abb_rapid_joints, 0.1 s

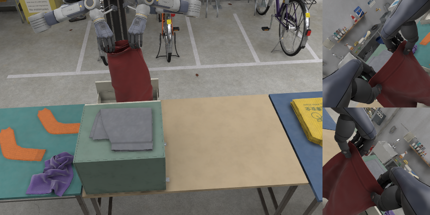R joints 24 103 -68 107 70 -84 59, 459 16 1337, 13 6 -99, 90 42 14, 1, tips 17 43 122, 21 60 126, 4 59 125, -13 55 122, -28 57 109. L joints 57 99 -58 114 86 -79 36, 456 141 1348, 12 -5 -99, -90 42 -13, 1, tips 17 -44 121, 21 -61 125, 4 -60 124, -12 -56 122, -27 -57 109. Torso joints 766. Base. Camera 1754 222 2181, -70 3 -71, 6 100 -2
T_ROB_R: MoveAbsJ [24.1,102.7,-67.5,106.5,69.9,-84.2,58.5], vmax, fine, tool0;
T_ROB_R: g_MoveTo 1.4;
T_ROB_R: Set_thumb [16.7,43.3,121.8];
T_ROB_R: Set_index [20.9,60.2,125.5];
T_ROB_R: Set_middle [4.0,59.2,124.6];
T_ROB_R: Set_ring [-12.7,54.7,122.0];
T_ROB_R: Set_little [-27.7,56.7,109.3];
T_ROB_L: MoveAbsJ [56.9,99.2,-58.3,113.6,85.7,-78.5,35.8], vmax, fine, tool0;
T_ROB_L: g_MoveTo 1.4;
T_ROB_L: Set_thumb [17.0,-44.1,121.3];
T_ROB_L: Set_index [21.1,-61.4,125.4];
T_ROB_L: Set_middle [3.9,-59.6,124.4];
T_ROB_L: Set_ring [-12.4,-55.7,122.0];
T_ROB_L: Set_little [-27.2,-57.3,109.1];
Set_torso [765.6];
Set_base [0.0,0.0,0.0];

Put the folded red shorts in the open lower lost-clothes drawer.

T_ROB_R: MoveAbsJ [24.1,102.7,-67.5,106.6,70.0,-84.3,58.5], vmax, fine, tool0;
T_ROB_R: g_MoveTo 0.0;
T_ROB_R: Set_thumb [17.4,56.2,116.2];
T_ROB_R: Set_index [20.3,48.3,121.4];
T_ROB_R: Set_middle [3.9,55.1,123.4];
T_ROB_R: Set_ring [-12.7,55.0,121.9];
T_ROB_R: Set_little [-27.7,57.3,109.3];
T_ROB_L: MoveAbsJ [57.0,99.2,-58.1,113.6,85.8,-78.6,35.7], vmax, fine, tool0;
T_ROB_L: g_MoveTo 0.0;
T_ROB_L: Set_thumb [17.0,-55.8,116.3];
T_ROB_L: Set_index [20.6,-49.9,121.2];
T_ROB_L: Set_middle [4.3,-56.0,123.2];
T_ROB_L: Set_little [-27.0,-57.3,109.1];
Set_base [0.0,0.2,0.0];
